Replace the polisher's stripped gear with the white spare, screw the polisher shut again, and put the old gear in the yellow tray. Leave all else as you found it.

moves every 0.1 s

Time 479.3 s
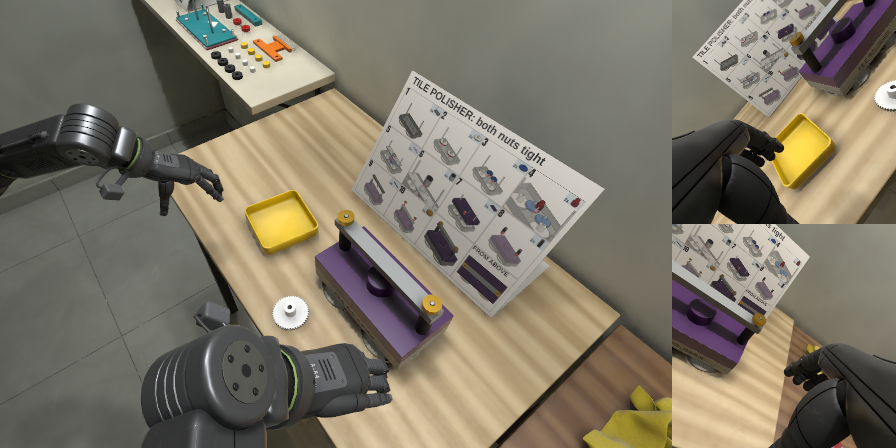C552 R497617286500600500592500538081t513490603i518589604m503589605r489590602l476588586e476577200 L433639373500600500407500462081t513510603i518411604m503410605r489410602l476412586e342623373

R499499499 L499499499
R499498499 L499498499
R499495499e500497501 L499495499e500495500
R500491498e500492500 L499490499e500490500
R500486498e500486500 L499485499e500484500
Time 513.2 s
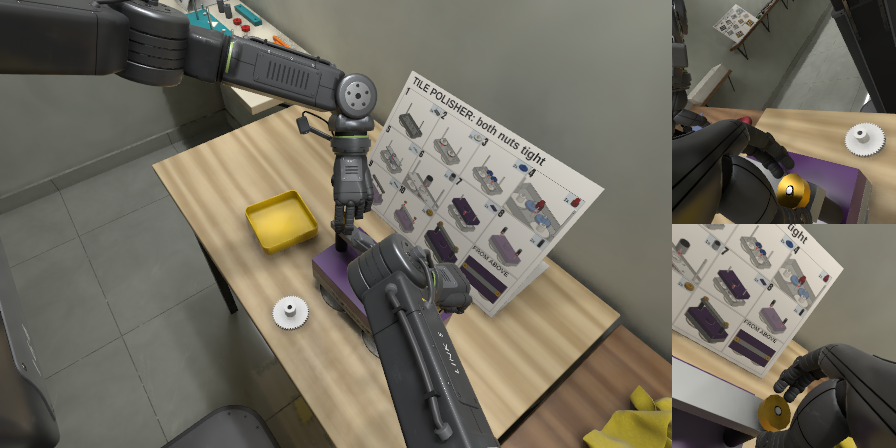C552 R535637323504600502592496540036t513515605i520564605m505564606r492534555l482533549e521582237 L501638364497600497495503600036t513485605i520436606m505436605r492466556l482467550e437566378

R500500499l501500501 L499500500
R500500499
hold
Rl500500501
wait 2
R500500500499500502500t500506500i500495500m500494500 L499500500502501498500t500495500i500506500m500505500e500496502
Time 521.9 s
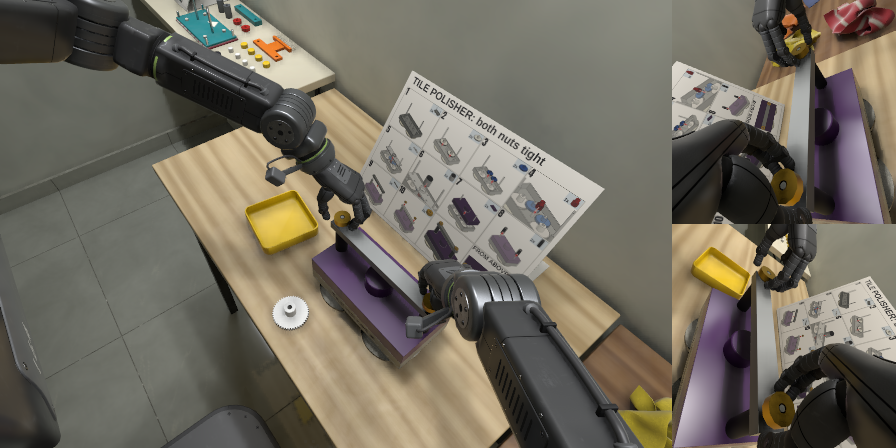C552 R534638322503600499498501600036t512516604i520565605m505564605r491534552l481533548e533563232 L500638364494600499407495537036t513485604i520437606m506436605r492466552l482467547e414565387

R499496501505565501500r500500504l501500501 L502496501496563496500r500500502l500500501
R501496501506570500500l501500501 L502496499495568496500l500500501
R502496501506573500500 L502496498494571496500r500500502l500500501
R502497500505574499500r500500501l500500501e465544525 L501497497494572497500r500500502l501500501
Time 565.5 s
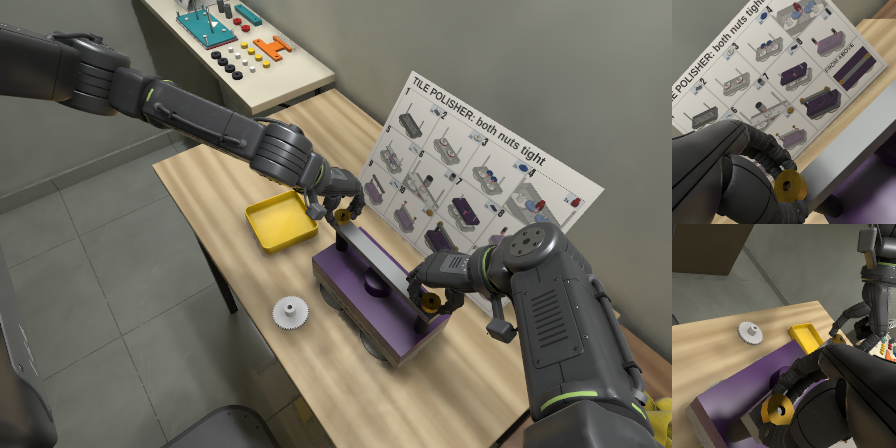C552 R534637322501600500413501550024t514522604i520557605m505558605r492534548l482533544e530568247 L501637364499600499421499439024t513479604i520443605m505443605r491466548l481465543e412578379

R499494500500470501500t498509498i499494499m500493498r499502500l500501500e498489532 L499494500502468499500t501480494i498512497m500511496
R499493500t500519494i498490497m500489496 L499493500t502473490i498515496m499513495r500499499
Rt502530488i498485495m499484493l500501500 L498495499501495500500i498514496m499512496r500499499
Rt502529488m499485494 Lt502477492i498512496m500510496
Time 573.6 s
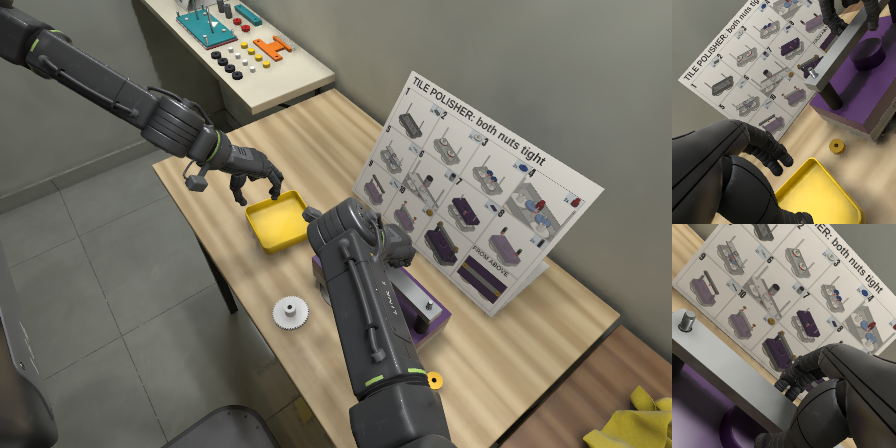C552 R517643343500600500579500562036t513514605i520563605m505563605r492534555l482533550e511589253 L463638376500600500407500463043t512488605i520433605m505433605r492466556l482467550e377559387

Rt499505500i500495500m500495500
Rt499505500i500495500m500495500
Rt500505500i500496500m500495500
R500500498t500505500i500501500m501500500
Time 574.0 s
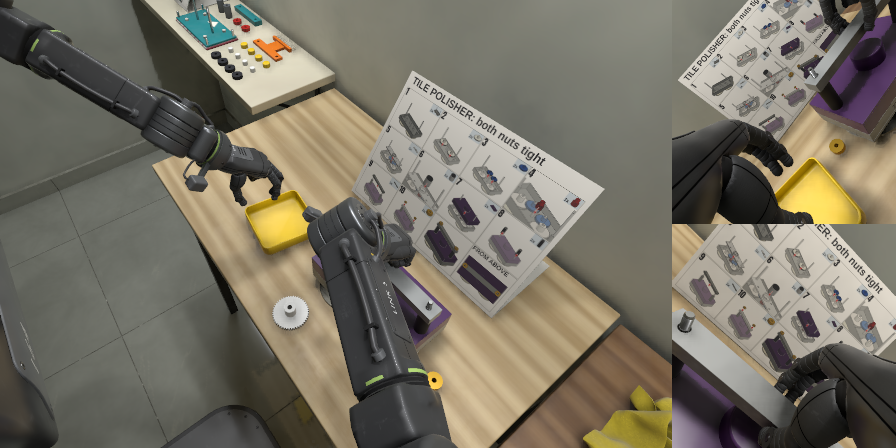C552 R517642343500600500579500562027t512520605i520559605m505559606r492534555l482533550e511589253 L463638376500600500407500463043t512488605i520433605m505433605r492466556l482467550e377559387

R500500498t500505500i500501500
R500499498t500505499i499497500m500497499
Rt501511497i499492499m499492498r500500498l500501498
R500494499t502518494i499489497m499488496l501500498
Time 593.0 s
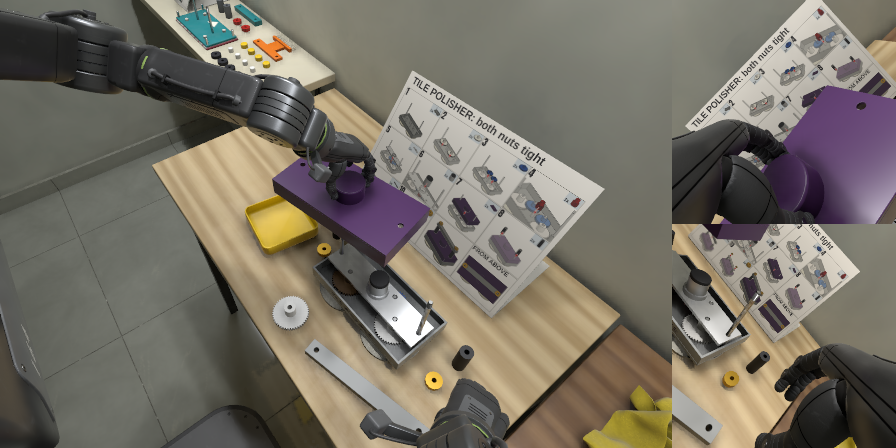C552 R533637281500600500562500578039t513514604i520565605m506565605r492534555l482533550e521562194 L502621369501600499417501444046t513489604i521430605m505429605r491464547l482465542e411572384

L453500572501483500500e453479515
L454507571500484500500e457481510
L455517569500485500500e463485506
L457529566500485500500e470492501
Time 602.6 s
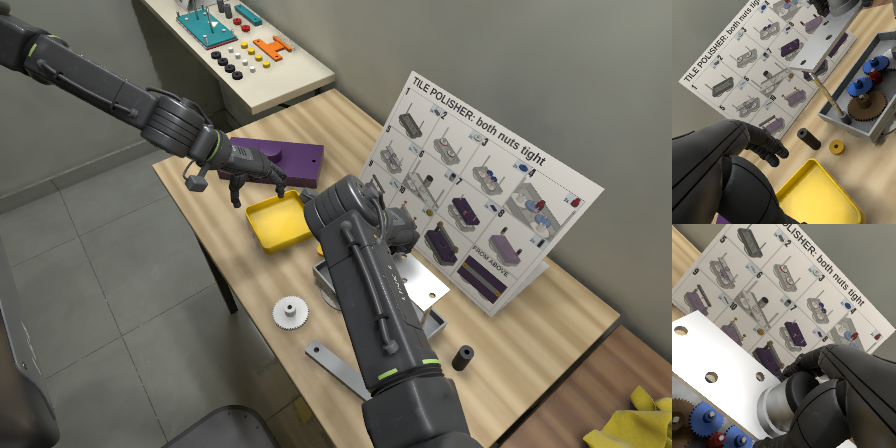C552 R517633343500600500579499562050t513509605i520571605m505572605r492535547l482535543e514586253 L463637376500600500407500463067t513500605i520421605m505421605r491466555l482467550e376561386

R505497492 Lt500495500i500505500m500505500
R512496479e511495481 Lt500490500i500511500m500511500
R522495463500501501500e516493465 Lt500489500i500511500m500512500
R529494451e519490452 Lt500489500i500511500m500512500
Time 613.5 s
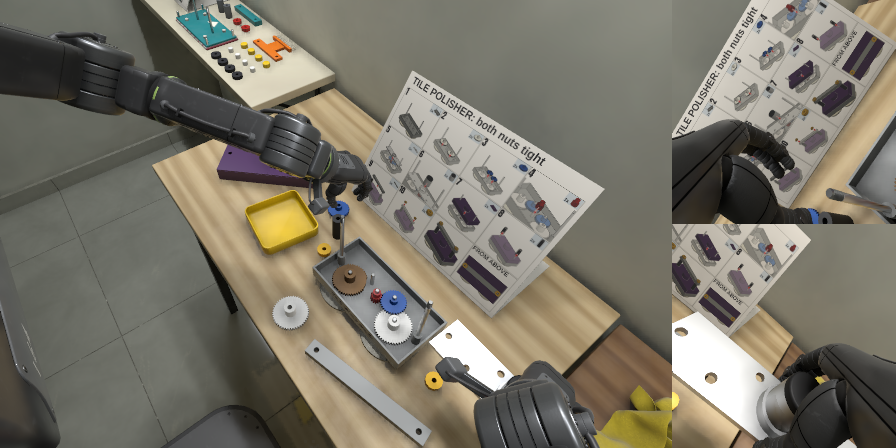C552 R552631285498600501580501560050t513508605i519571605m505571605r492536547l482535542e523563199 L504633369494598518410502456036t512485604i520437605m506436606r492466555l482467549e414578379

L507514432507508505500l501500501e531518475
L505541448505506504500e525523471
L503559466503504502500e517524469
L500565483e510522472
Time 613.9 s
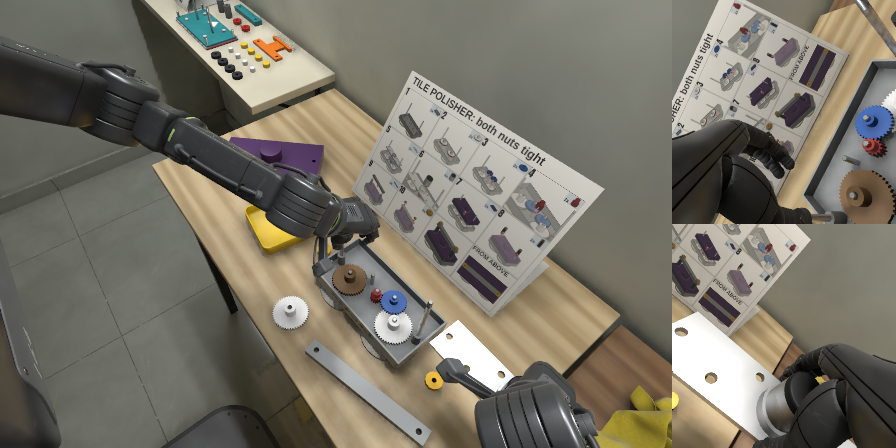C552 R552631285498600502580501560050t513508605i519571605m505571605r492536547l482535542e523563199 L506646354491597524407500462036t512485604i520437605m506436606r492466555l482467550e422584371

L498560493
L497542498500501500500
L497523500
hold
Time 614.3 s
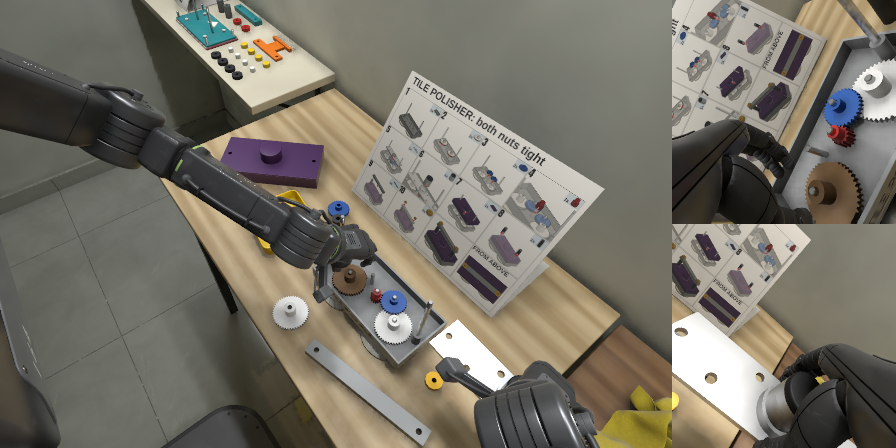C552 R552631285498600501580501560050t513508605i519571605m505571605r492536547l482535542e523563199 L505659353490597524407500463036t512485604i520437605m506436606r492466555l482467550e423589365

hold
Rt501531493m500485497
L499500500
hold
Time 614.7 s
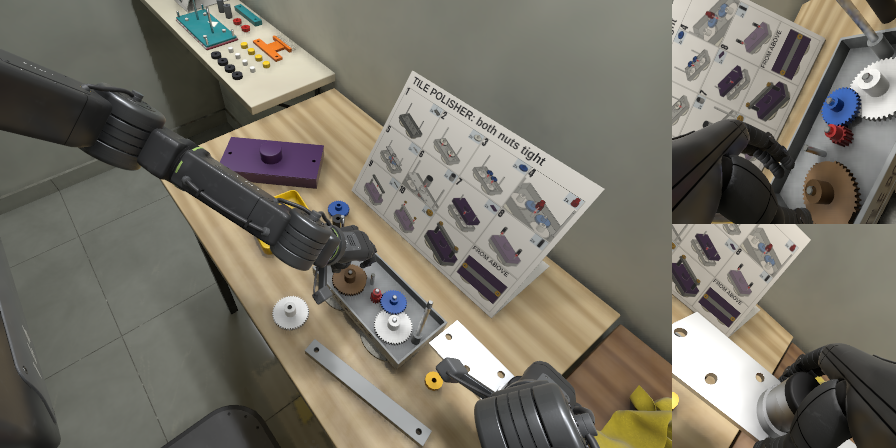C552 R552631285498600501580501560050t512509605i519571605m505571605r492536547l482535542e523563199 L505659353491597524407500463036t512485604i520437605m506436606r492466555l482467550e423589364

L499501500
L499511500
L499521501
L499526500
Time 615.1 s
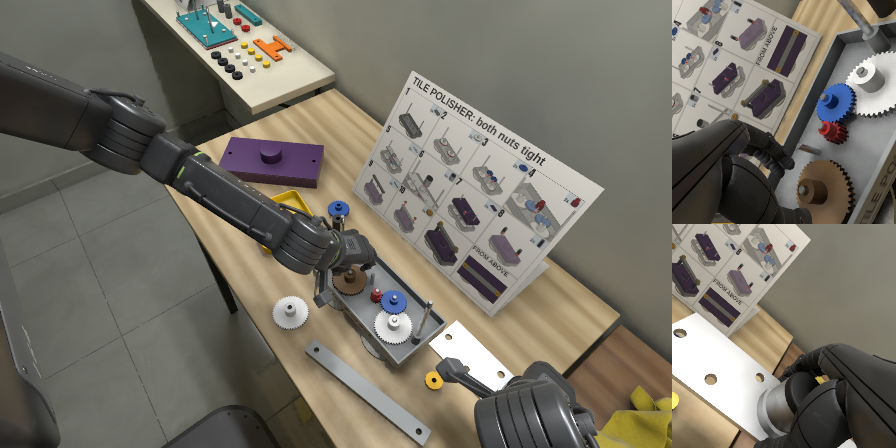C552 R552631285498600501580501560050t512509605i519571605m505571605r492536547l482535542e523563199 L506663353490597524407500463036t512485604i520437605m506436606r492466555l482467550e424590363

L498523500
L498516500
hold
hold
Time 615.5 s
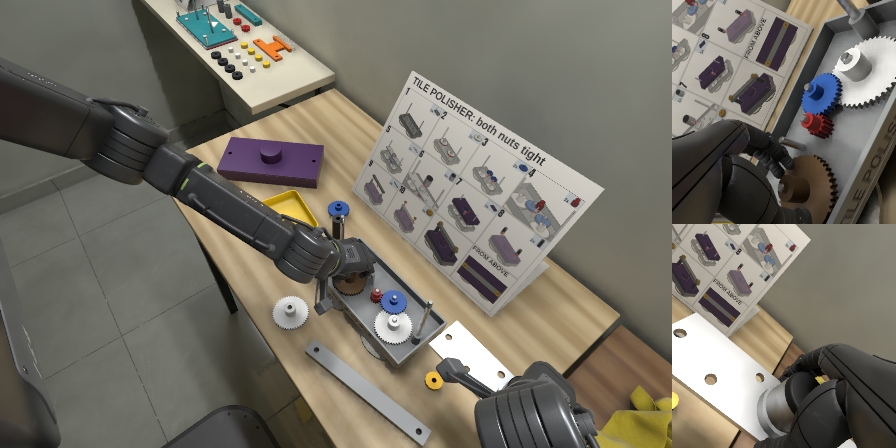C552 R552631285498600502580501560050t512509605i519571605m505571605r492536547l482535542e523563199 L505668353490597524407500463036t512485604i520437605m506436606r492466555l482467550e424592360

hold
hold
Lt500497500i500503500m500504499
Lt500495500i500505500m500506499
Lt500495500i500505500
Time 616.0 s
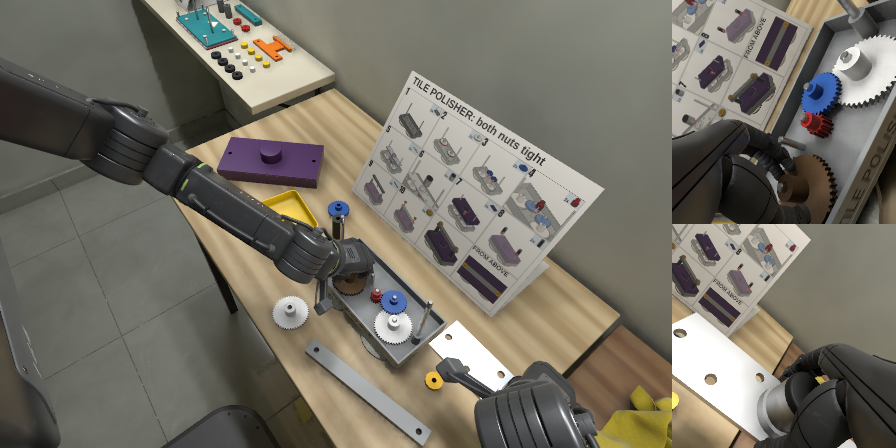C552 R552631285498600502580501560050t512509605i519571605m505571605r492536547l482535542e523563199 L505668353491597524407500463029t512482604i520440605m506441605r492466555l482467550e425592360

Lt500495500i500505500m500505500
Lt500496500i500505500m500504500
Lt500496500i500505500m500504500
Lt500496500i500505500m500505500
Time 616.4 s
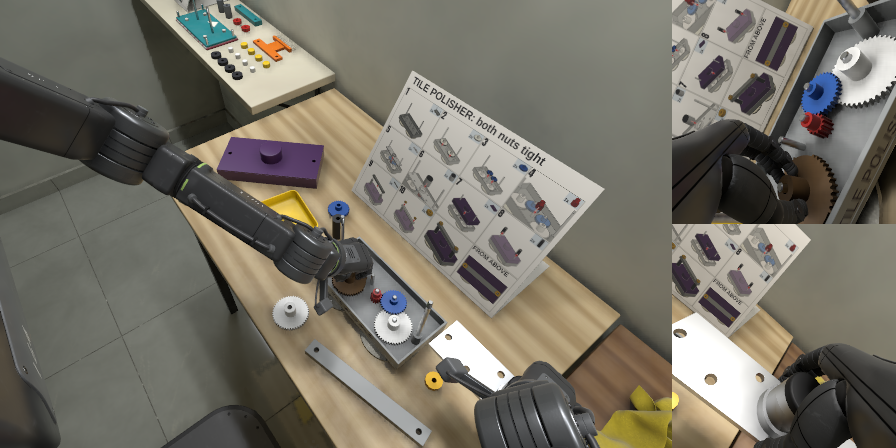C552 R552631285498600502580501560050t512509605i519571605m505571605r492536547l482535542e523563199 L505668353491597524407500463019t513477605i520446605m506445605r492466555l482467550e424592360

Rt503531493i500483499 Lt500496500i500505500m500505500
Lt500496500i499501500m500499500
Lt500496499i499503499m499502499
Lt501490497i499505498m499505498r500500498l500500499
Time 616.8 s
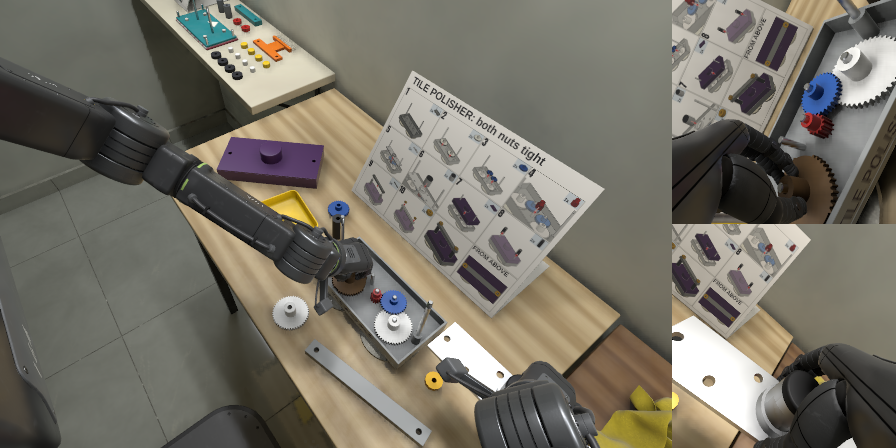C552 R552631285498600502580501560050t512509605i521571606m505571605r492536547l482535542e523563199 L505668353491597524407500463017t512475605i520447606m505446605r492466555l482467550e424592360

Lt501488496i499508497m499507497l500500498
Lt501491497i499506498m500506498r500500497
Lt501490497i499506498m500506498l501500498
L499496500r500500498l501500498
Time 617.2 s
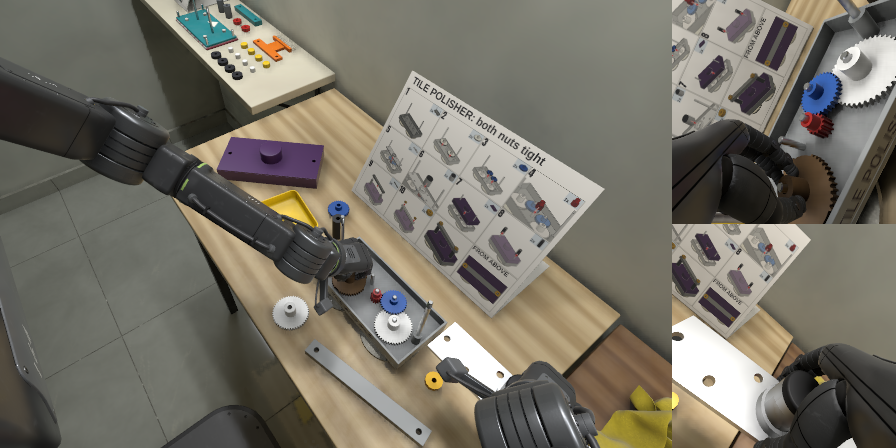C552 R552631285498600501580501560050t512509605i521571606m505571605r492536547l482535542e523563199 L505668353491597524407500463015t513475604i520448605m505447605r492466552l483467547e424592360

L498488500r500500498
L498478500
Rt504531493i498483498 L498469500r500500498l500500498e497490515
L498465500
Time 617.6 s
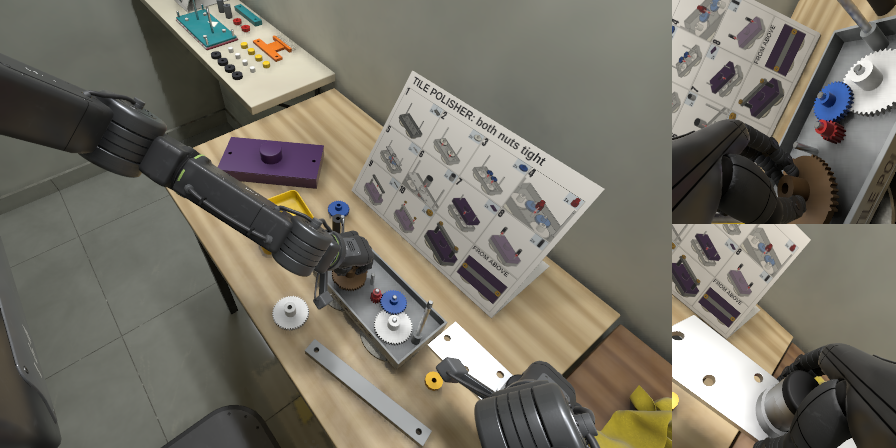C552 R552631285498600502580501560050t513509605i520571606m505571605r492536547l482535542e523563199 L506662353491597524407500463015t513475604i521448605m505447605r492466550l483467545e423591362

L498472500
Lt501488497i498507499m500506498r500499498l500499499
Lt501487496i498507498m500507497
Lt501486496i498508498l500499499
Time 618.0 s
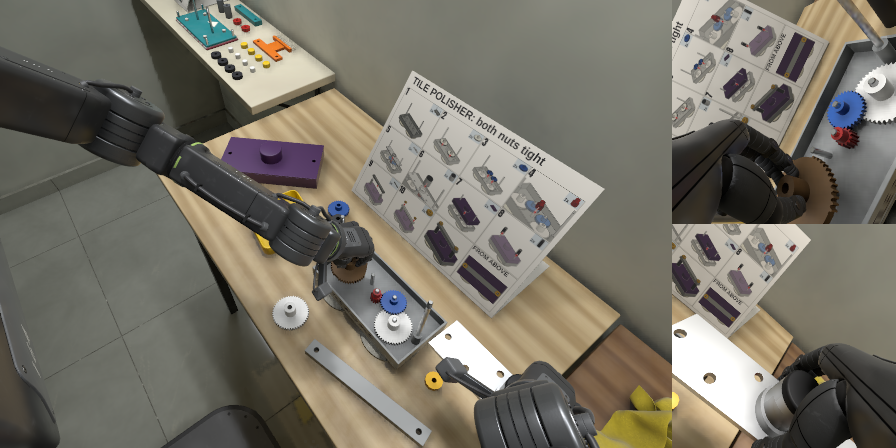C552 R552631285498600501580501560050t514508605i520571606m505571605r492536547l482535542e523563199 L505657353491597524407500463014t513475604i520448606m505447605r492465548l482466544e423588365

Lr499499499
Ll500499499
L495499499500499500500
L479498494499494499500
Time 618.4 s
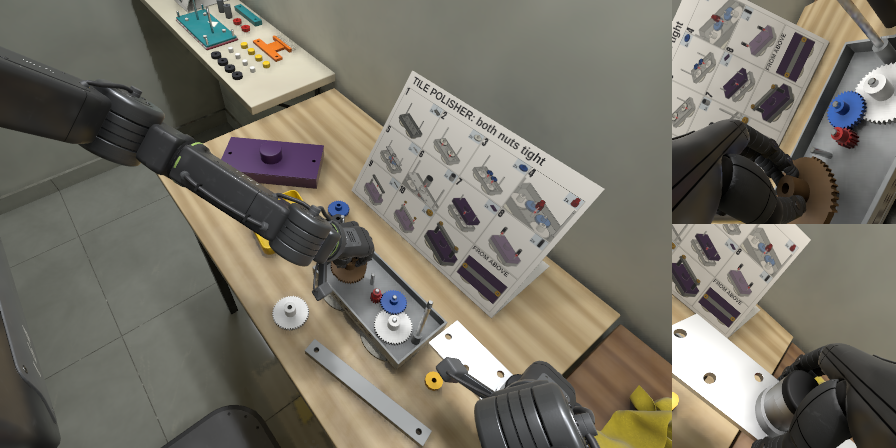C552 R552631285498600501580501560050t514508605i520571606m505571605r492536547l482535542e523563199 L505656353490597524407500463014t513475604i520448606m505447605r491465548l482465543e423588366

L459498491498489498500
L441499501497484496500
L430503516496481496500t500485495i499508497r500499499e445499514
L432514527496481496500e446495514
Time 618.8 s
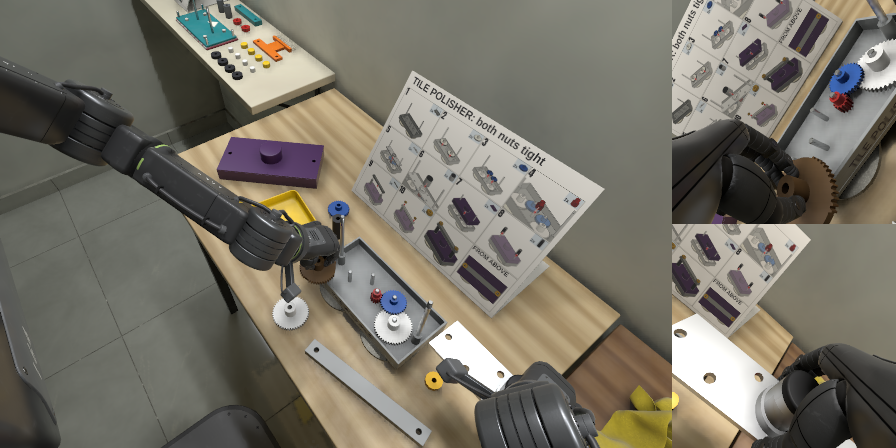C552 R552631285498600502580501560050t514508605i520571606m505571605r492536547l482535542e523563199 L488657354490598519415502448014t512475604i520449605m505447605r491464547l482465543e410590368

L440527530497484497500
L459538522498489498500
L477543513
L490537505
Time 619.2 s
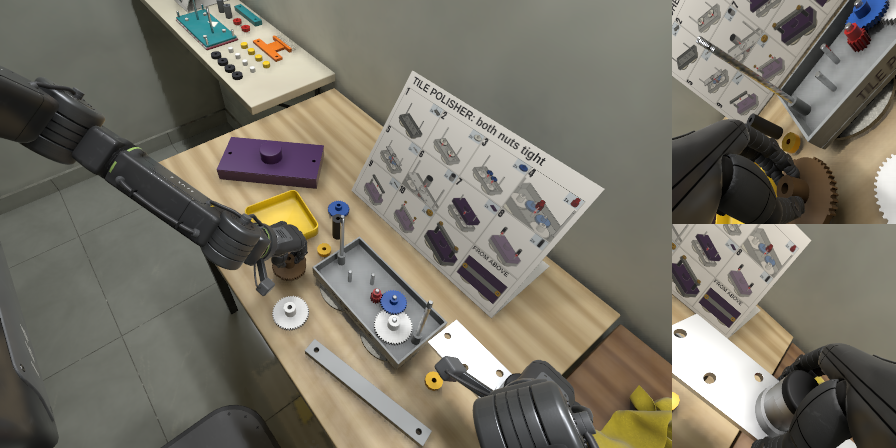C552 R552631285498600501580501560050t514508605i520571606m505571605r492536547l482535542e523563199 L476668361491598515422502438014t511474604i520449605m505447605r491464547l482465543e400590369

R499498499 L496528501
L498516500
Rt501531493
Lt503486496
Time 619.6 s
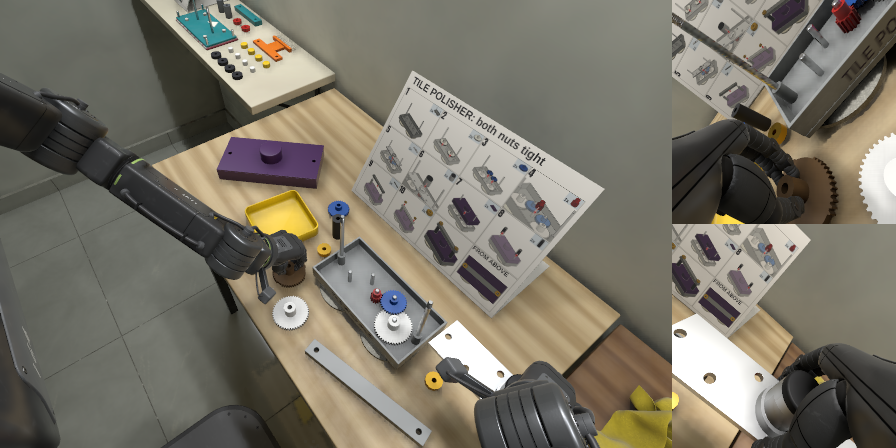C552 R552631285498600501580501560050t514508605i520571606m505571605r492536547l482535542e523563199 L475674361490598515422502438014t511474604i520449605m505447605r491464547l482465543e400592366

hold
hold
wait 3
L499499499
hold
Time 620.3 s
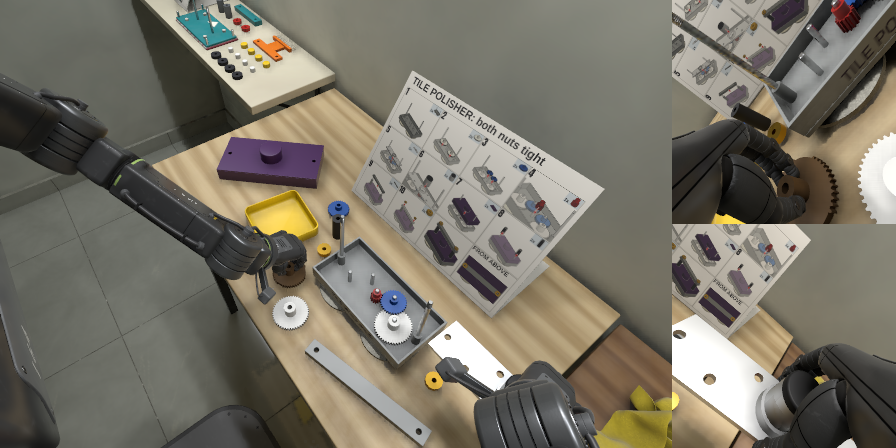C552 R552631285498600501580501560050t513508605i520571606m505571605r492536547l482535542e523563199 L475674361490598515422502438014t512475604i520449605m505447605r491464547l482465543e400592366

hold
Lt501493498i499504499m500504499
L499500500500501500500t499500500i500501500m500501500
Lt500501500i500499500m500499500
L499500500500500500500t500501500i500498500m500498500
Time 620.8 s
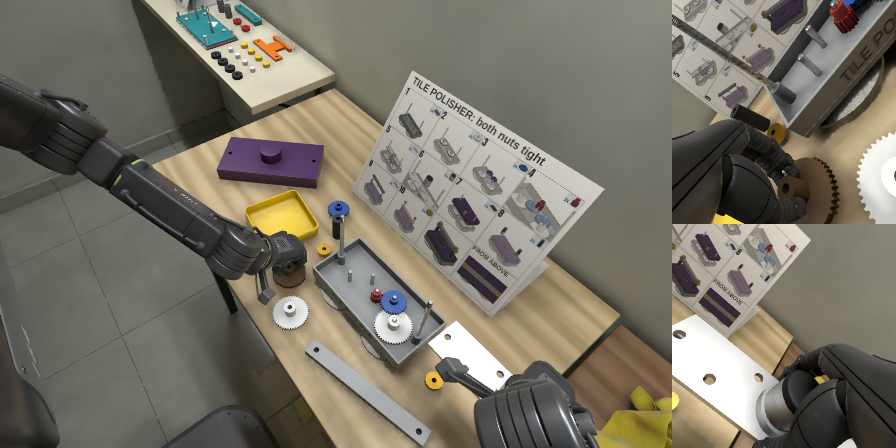C552 R552631285498600501580501560050t513508605i520571606m505571605r492536547l482535542e523563199 L475674361490598515421502438016t512476605i521448606m505447605r491464547l482465543e401592366

Lt500501500i500497500m500497500
L499496499500500500500t500502500i500497500m500497500
L499481496500503500500t500508500i500491500m500492500r500501503l500500502e498493510
L500465489501508501500i499491500m500492500l500501503
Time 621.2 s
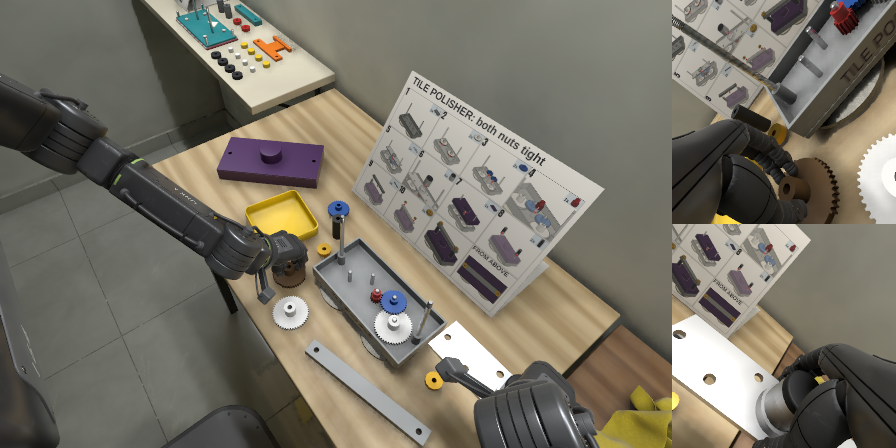C552 R552631285498600501580501560050t513508605i520571606m505571605r492536547l482535542e523563199 L475673360490598516421502439024t512479605i521444606m505442605r491464547l482465543e400592366

L501467471502520502500r500502506l500502505
L501479454504533503500r500500503
L501494441505541504500r500500503l500500503
L501502440505543503500r500500502l501500501e511500499
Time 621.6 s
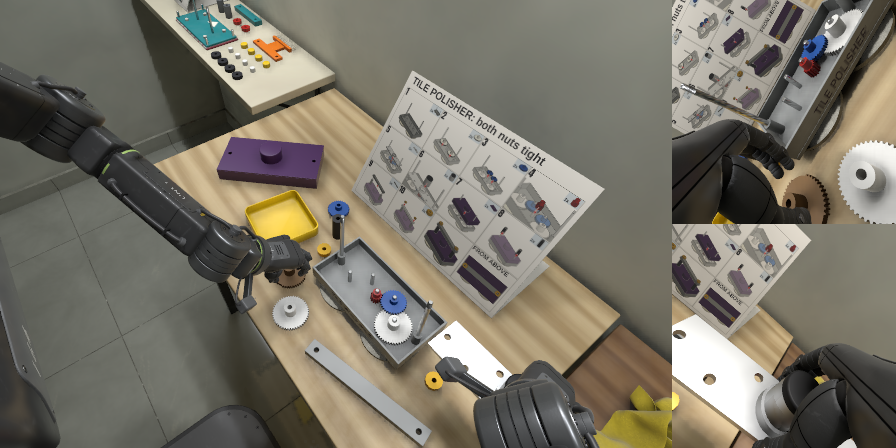C552 R552631285498600501580501560050t513508605i520571606m505571605r492536547l482535542e523563199 L476665349493597521407501463036t512485604i520437606m505436605r491465552l482467548e400590369

L501504455504532502500l501500501
L501502474502519501500l500500501
Lr500500501l500500501
L499500497l500500501
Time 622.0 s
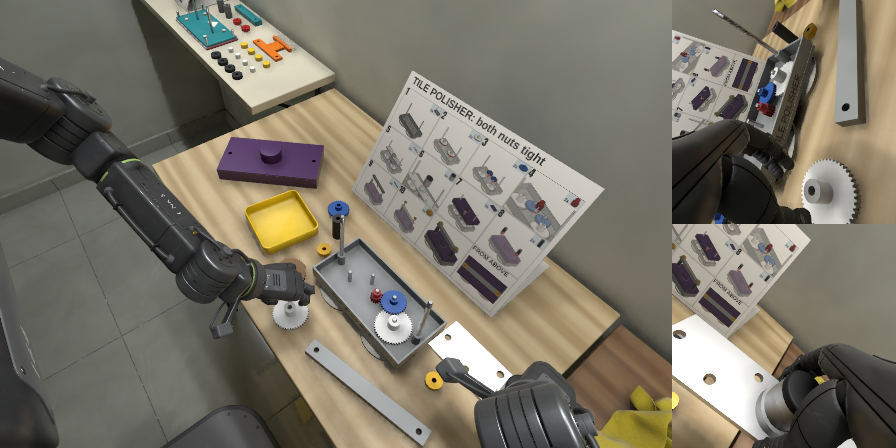C552 R552631285498600501580501560050t513508605i520571606m505571605r492536547l482535542e523563199 L477666338497596526401500490036t512485604i520437606m505436605r491466554l482467549e402590369

hold
Lr500501501
L498501500
L498510500
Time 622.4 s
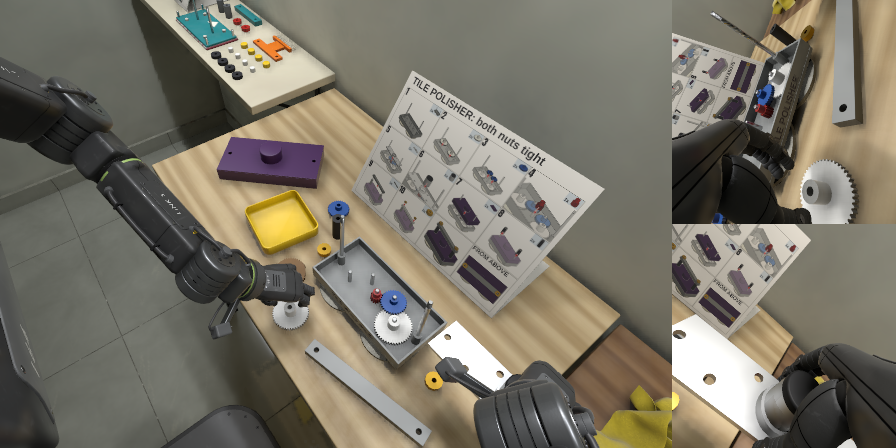C552 R552631285498600501580501560050t513508605i520571606m505571605r492536547l482535542e523563199 L477666338498597526400500490036t512485604i520437606m505436605r492466555l482467550e402590369

L498519500499500500500
L498523500
L498521499
L498514499
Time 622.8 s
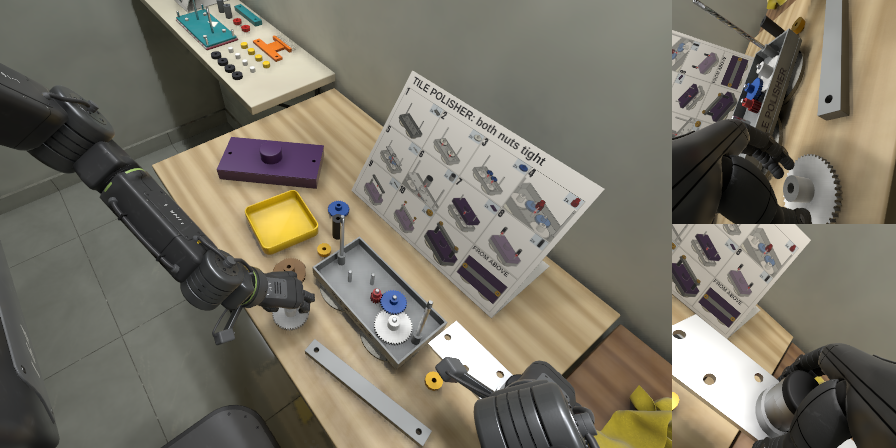C552 R552631285498600501580501560050t513508605i520571606m505571605r492536547l482535542e523563199 L476673338497597525400500490036t512485604i520437606m505436605r492466555l482467550e403592366

hold
hold
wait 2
Lt501497500i500503500m500503500
Lt501495500i500506500m500505500
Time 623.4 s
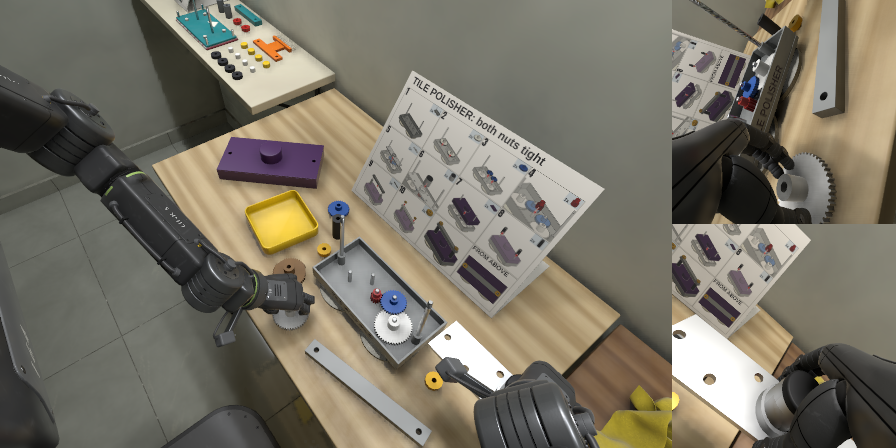C552 R552631285498600501580501560050t513508605i520571606m505571605r492536547l482535542e523563199 L476674338497597525400500490035t512485605i520437606m505437605r492466555l482467550e403592365

Lm500505500
Lt500495500i500506500m500505500
Lt500496500i500506500m500505500
Lt500496500i500506500m500505500
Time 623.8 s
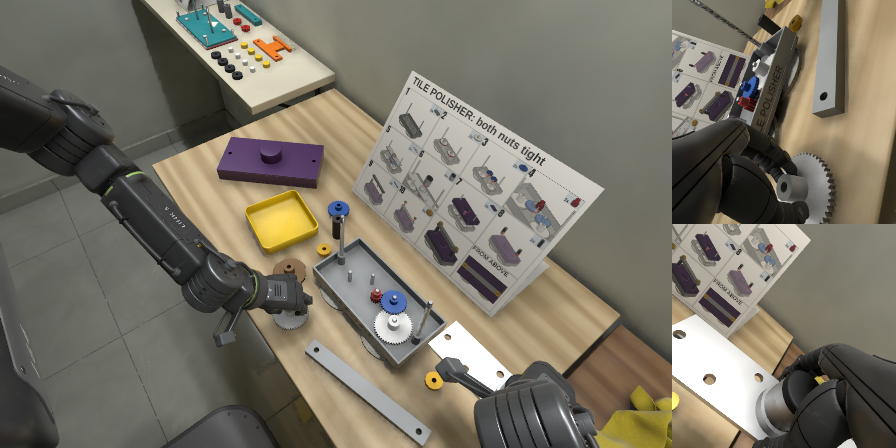C552 R552631285498600501580501560050t513508605i520571606m505571605r492536547l482535542e523563199 L476674338497597525400500490022t513479605i520445606m505443606r492466555l482467550e403592365

Lt500496500i500506500m500505500
Lt500496500i500506500m500506500
Lt499500500i500507500m500506500
Lt500496499i500503499m500502499
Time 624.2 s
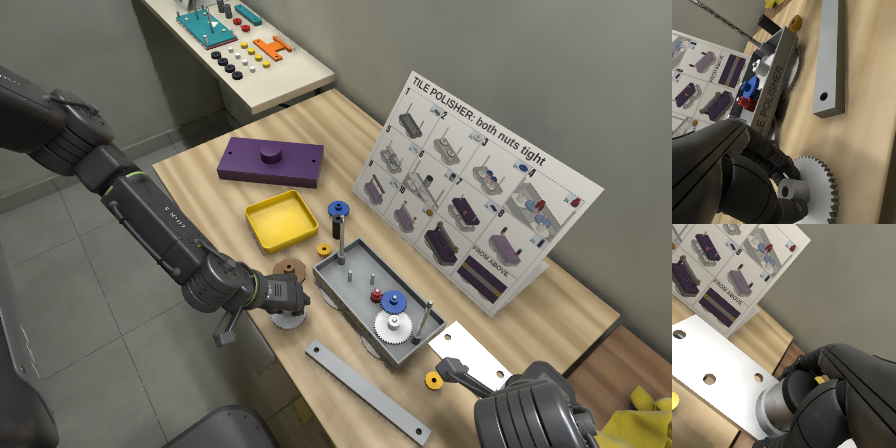C552 R552631285498600501580501560050t513508605i520571606m505571605r492536547l482535542e523563199 L476674338497597525400500490016t513478605i520451606m505448606r492466555l482467550e403592365

Lt501489497i499504498m500503498r500500498l500500499
Lt502482494i499504497m500504497l501500498
Lt502483495i499506498m500506497r500500497
Lt502484495i498508497m500508496l501500498
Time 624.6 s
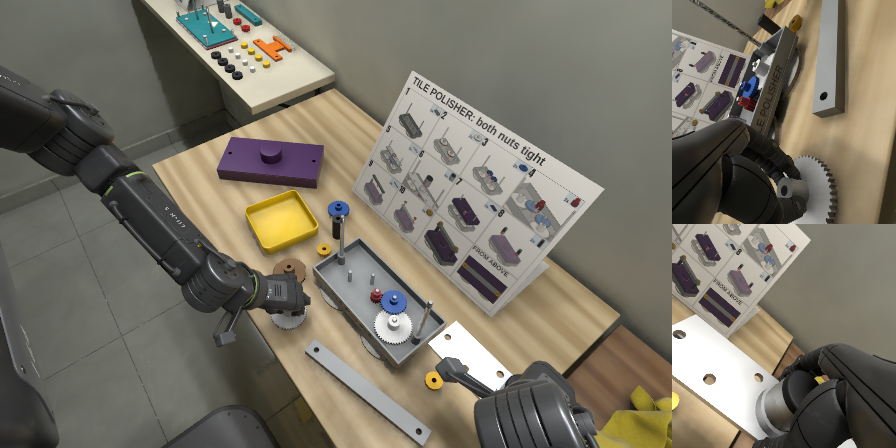C552 R552631285498600501580501560050t513508605i520571606m505571605r492536547l482535542e523563199 L476674338497597525400500490013t513475604i520450605m505448605r492467553l482467548e403592365

L499498500t501485496r500500498l501500498
L499491500r500500498
L499482500m499508497r500500498l500500498
L499474500
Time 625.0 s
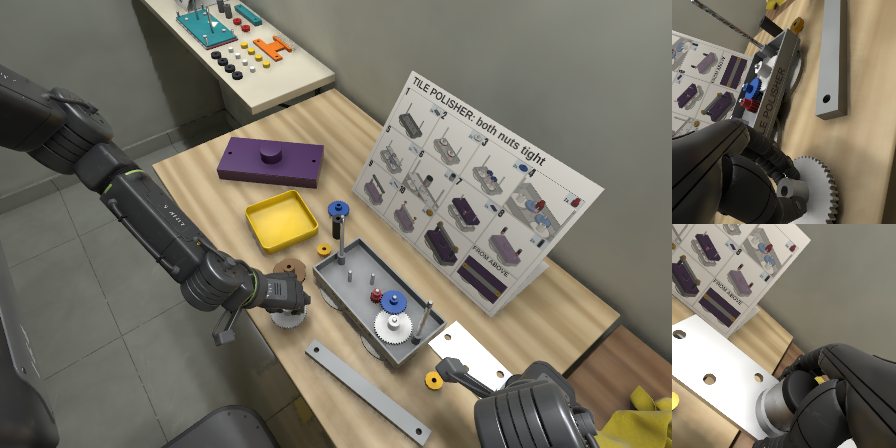C552 R552631285498600501580501560050t513508605i520571606m505571605r492536547l482535542e523563199 L476672338497597525400500490013t513475604i520451605m506448605r492467551l483467546e402592366

L498471501r500500498l500500498e498490514
L499477500
L498486500
Lr500499498l500499499
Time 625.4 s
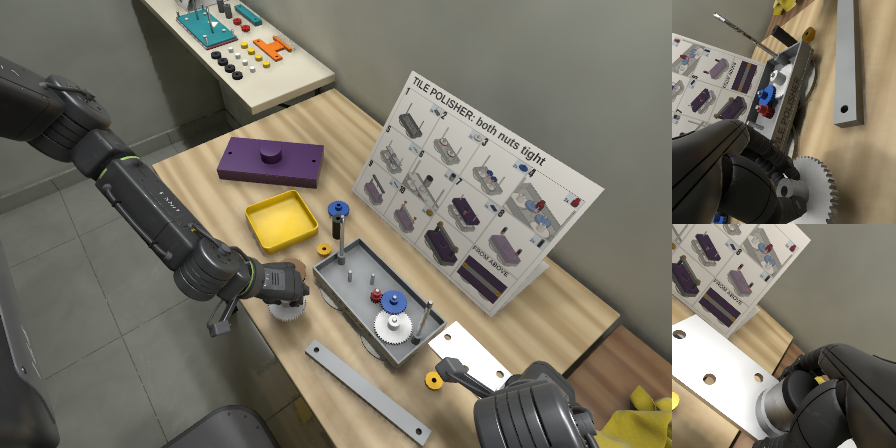C552 R552631285498600501580501560050t513508605i520571606m505571605r492536547l482535542e523563199 L476664338498597525400500490013t513475605i520451605m505448605r492467549l482467544e402589370

hold
L499499500
hold
L502498501
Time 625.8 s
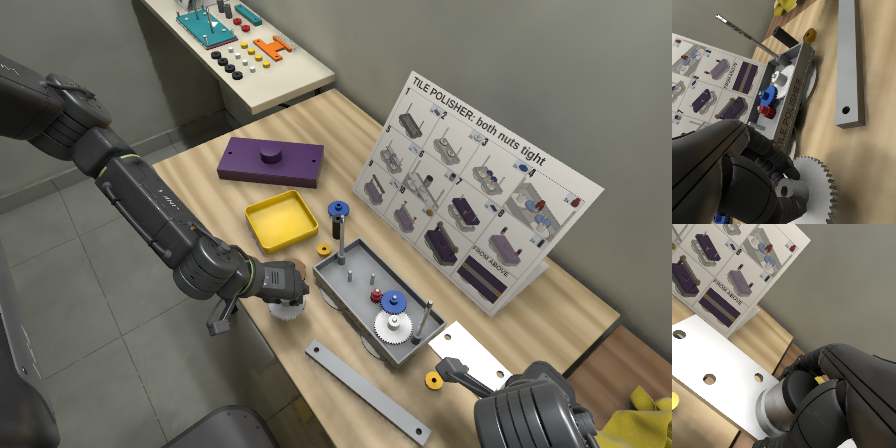C552 R552631285498600501580501560050t513508605i520571606m505571605r492536547l482535542e523563199 L476664338497597525400500490013t513475605i520451605m505448605r492466548l482466543e402589370

L515491508500496500500
L532484516500491500500
L549478525499487500500
L559476530499484500500e543496497
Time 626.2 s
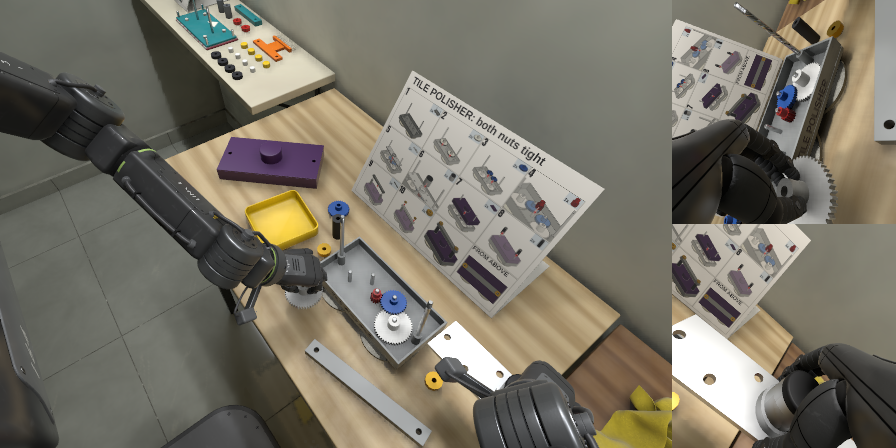C552 R552631285498600501580501560050t513508605i520571606m505571605r492536547l482535542e523564199 L487660343495597524402500481013t513475605i520451605m505448605r492466548l482466543e407589370

L561479531499483500500e547495494
L558485528499484499500r500499499l500499499e547496491
L544496521500488499500
L528506514500492499500
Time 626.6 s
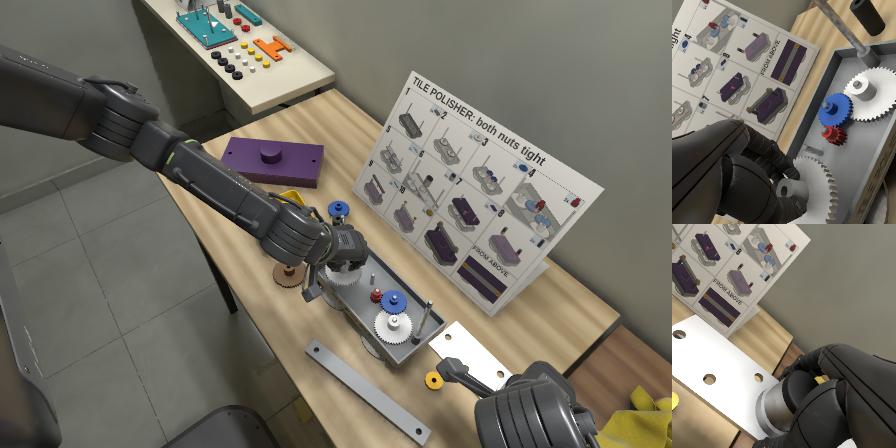C552 R552631285498600501580501560050t513508605i520571606m505571605r492536547l482535542e523563199 L504656351491597522406499466013t513475605i520451605m505448605r492465547l482465543e421588367

L514508508
L505506504r499499500
hold
hold
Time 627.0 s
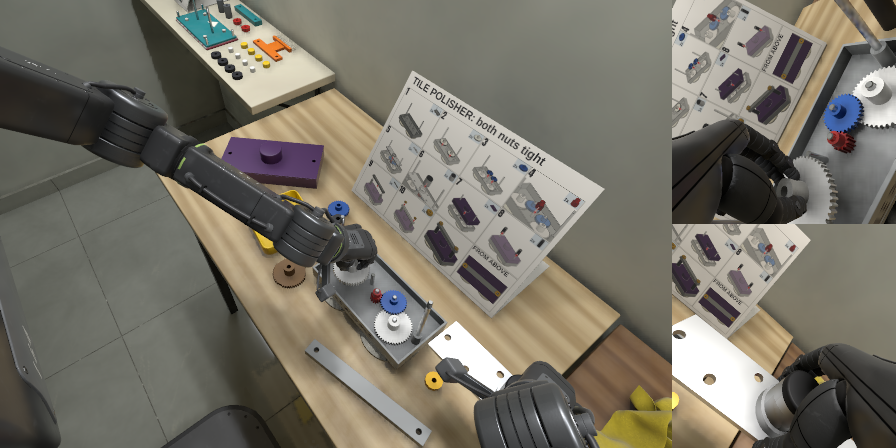C552 R552631285498600501580501560050t513508605i520571606m505571605r492536547l482535542e523563199 L507658352491597522407500463013t513475605i520451605m505448605r491464547l482465543e424589365

L498500500
hold
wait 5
L497501501
L496504501499500500500
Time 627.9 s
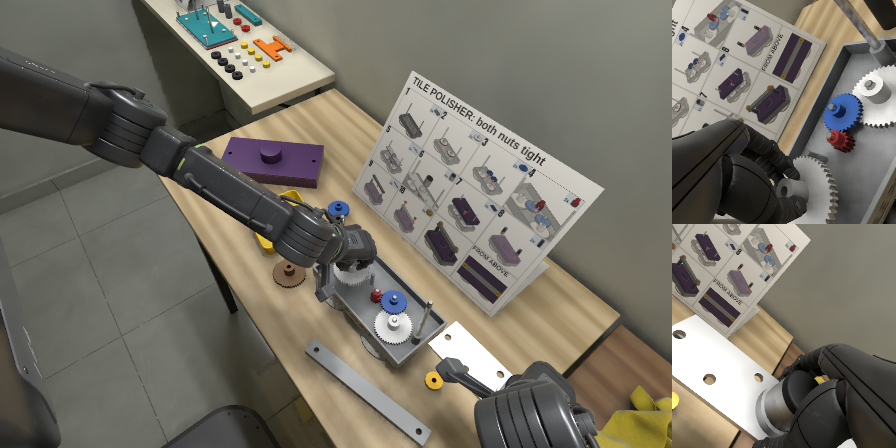C552 R552631285498600501580501560050t513508605i520571606m505571605r492536547l482535542e523563199 L506658352491597522407500463013t513475605i520451605m505448605r491464547l482465543e424589365

L496507501
L497509501
L498507500
hold
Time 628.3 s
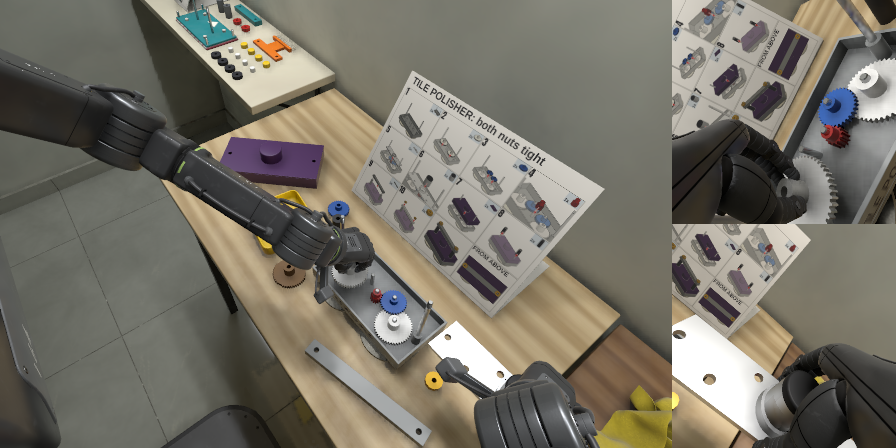C552 R552631285498600501580501560050t513508605i520571606m505571605r492536547l482535542e523563199 L506661353491597521407499463013t513475605i520451605m505448605r491464547l482465543e424589364

hold
hold
hold
L499509500
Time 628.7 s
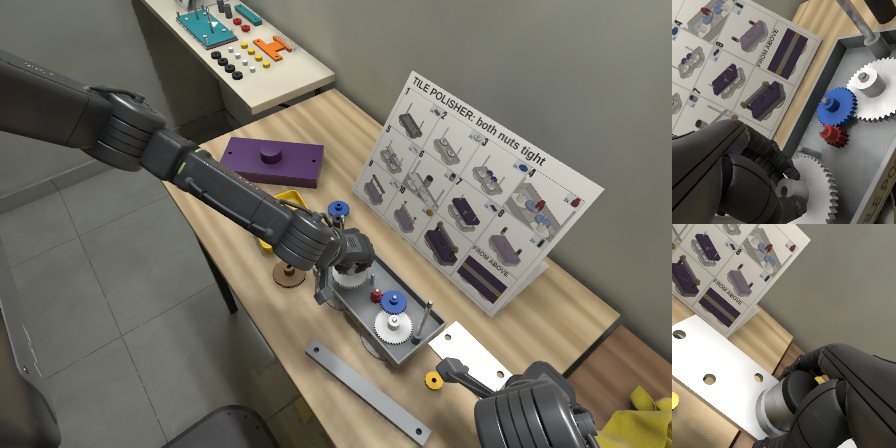C552 R552631285498600501580501560050t513508605i520571606m505571605r492536547l482535542e523563199 L506661353491597521407499463013t513475605i520451605m505448605r491464547l482465543e424589364

L499518500
L498521500
L498518500
L498511500
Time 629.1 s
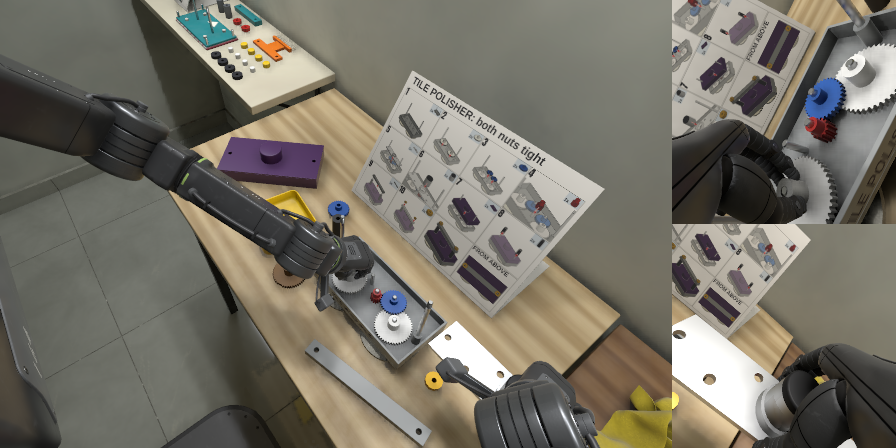C552 R552631285498600501580501560050t513508605i520571606m505571605r492536547l482535542e523563199 L506668353491597522407499463013t513475605i520451605m505448605r491464547l482465543e424591361

hold
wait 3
Lt500492498i500504499m500504499
L498500501500501500500t500501500i500501500m500501500
Li500499500m500499500
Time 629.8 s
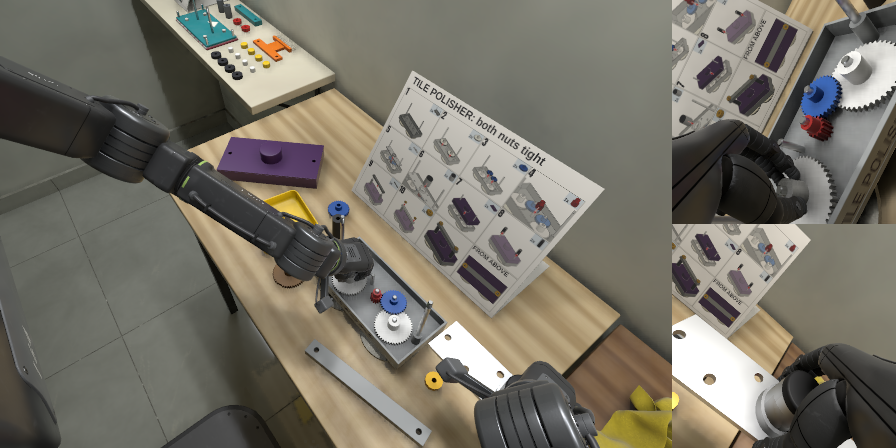C552 R552631285498600502580501560050t513508605i520571606m505571605r492536547l482535542e523563199 L506668353491597522407499464015t513476605i520450606m505447606r491464547l482465543e425591361

L499500500500500500500t500501500i499498500m500498500
Lt500502500i499498500m500498500
L499497500500500500500t500503500i500497500m500497500
L498482500t500508500i500490500m500492500r500500502l500501503
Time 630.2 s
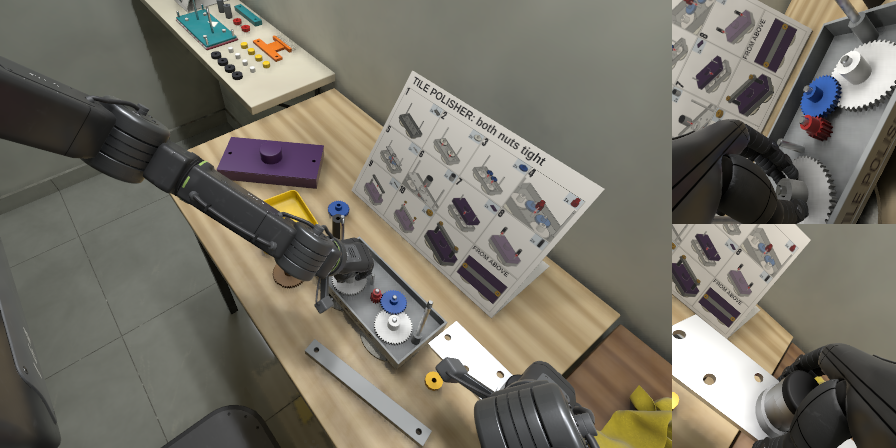C552 R552631285498600501580501560050t513508605i520571606m505571605r492536547l482535542e523563199 L506668353491597522407499464021t513479605i519447606m505444606r491464547l482465543e425592360

L499465501i500488500m500491500r500501503e496489517
L499445501r500501506l501502505e494484524
L498431502500499500500r500501505l500500503e494479528
L497424509499498499500r500500503l500500502e493476530
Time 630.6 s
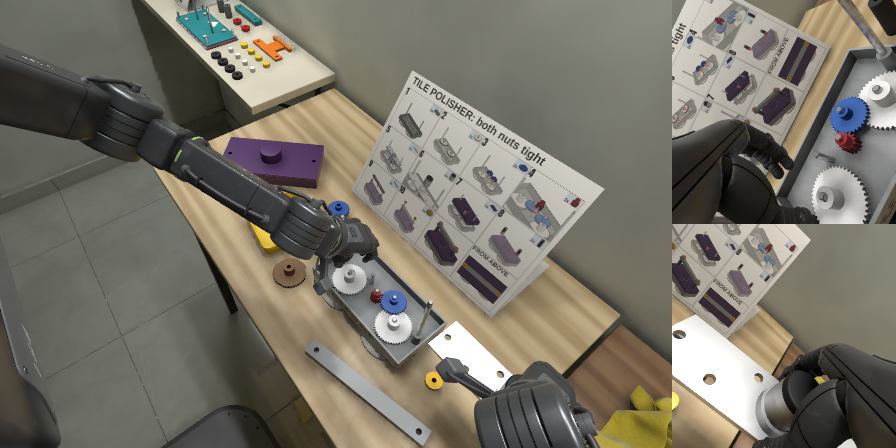C552 R552631285498600502580501560050t513508605i520571606m505571605r492536547l482535542e523563199 L506652353491597521407500463036t513485605i519436606m505436606r491466553l482466548e423588367

L496425519497497499500i501500500r500500502l500500501e490473532
L493439538495495498500l500500501e483472533
L491458555493494497500
L489488565492493496500r500500501l501500501
